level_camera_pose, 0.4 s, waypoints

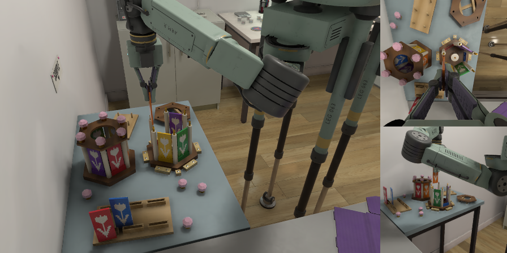R -116 386 687, 0 100 0, 97 0 25, 3. Base. Camera 617, 0 59 81, 100 1 0
R471597422500600500597500525003 B500500500

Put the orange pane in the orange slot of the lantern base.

R471617422500600501596500527000
